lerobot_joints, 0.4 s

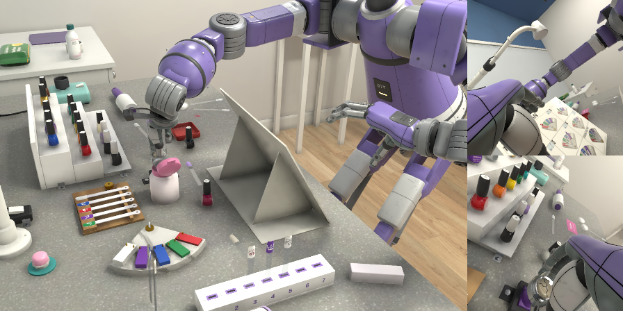R joints 118 13 -103 46 75 -107 143, 619 -209 69, 0 0 -100, -36 -93 0, 36, tips 15 21 124, 24 72 125, 6 72 126, -10 40 63. L joints 31 51 15 117 127 -74 -51, 385 192 209, 5 -68 -73, -22 70 -68, 96, tips 15 12 123, 21 -106 124, 4 -106 125, -13 -107 122. Torso joints 350. Base. Camera 1064 688 613, -53 -70 -48, -80 60 1
{"right_j1.pos": 117.7, "right_j2.pos": 13.1, "right_j3.pos": -102.6, "right_j4.pos": 46.3, "right_j5.pos": 74.7, "right_j6.pos": -107.2, "right_j7.pos": 142.9, "right_grip.pos": 37, "right_thumb_x.pos": 15.1, "right_thumb_y.pos": 21.1, "right_thumb_z.pos": 124.1, "right_index_x.pos": 23.5, "right_index_y.pos": 71.5, "right_index_z.pos": 125.0, "right_middle_x.pos": 6.2, "right_middle_y.pos": 71.8, "right_middle_z.pos": 125.5, "right_ring_x.pos": -9.8, "right_ring_y.pos": 40.4, "right_ring_z.pos": 63.5, "left_j1.pos": 30.8, "left_j2.pos": 50.7, "left_j3.pos": 15.3, "left_j4.pos": 117.4, "left_j5.pos": 127.2, "left_j6.pos": -74.1, "left_j7.pos": -51.3, "left_grip.pos": 100, "left_thumb_x.pos": 15.1, "left_thumb_y.pos": 12.0, "left_thumb_z.pos": 123.1, "left_index_x.pos": 21.1, "left_index_y.pos": -105.7, "left_index_z.pos": 124.2, "left_middle_x.pos": 4.0, "left_middle_y.pos": -106.2, "left_middle_z.pos": 125.3, "left_ring_x.pos": -12.5, "left_ring_y.pos": -106.9, "left_ring_z.pos": 121.6, "t1.pos": 350.1, "forward.pos": 0.0, "left.pos": 0.0, "turn_left.pos": 0.0}

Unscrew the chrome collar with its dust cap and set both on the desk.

{"right_j1.pos": 122.8, "right_j2.pos": 26.6, "right_j3.pos": -108.9, "right_j4.pos": 77.5, "right_j5.pos": 63.7, "right_j6.pos": -92.8, "right_j7.pos": 125.5, "right_grip.pos": 21, "right_thumb_x.pos": 16.1, "right_thumb_y.pos": 37.8, "right_thumb_z.pos": 120.3, "right_index_x.pos": 22.5, "right_index_y.pos": 62.5, "right_index_z.pos": 123.1, "right_middle_x.pos": 5.7, "right_middle_y.pos": 61.8, "right_middle_z.pos": 122.5, "right_ring_x.pos": -9.8, "right_ring_y.pos": 40.4, "right_ring_z.pos": 58.7, "left_j1.pos": 30.6, "left_j2.pos": 50.6, "left_j3.pos": 15.2, "left_j4.pos": 117.3, "left_j5.pos": 127.1, "left_j6.pos": -74.2, "left_j7.pos": -51.5, "left_grip.pos": 100, "left_thumb_x.pos": 15.1, "left_thumb_y.pos": 12.0, "left_thumb_z.pos": 123.1, "left_index_x.pos": 21.1, "left_index_y.pos": -105.7, "left_index_z.pos": 124.2, "left_middle_x.pos": 4.0, "left_middle_y.pos": -106.2, "left_middle_z.pos": 125.3, "left_ring_x.pos": -12.5, "left_ring_y.pos": -106.9, "left_ring_z.pos": 121.6, "t1.pos": 351.7, "forward.pos": 0.0, "left.pos": 0.2, "turn_left.pos": 0.0}
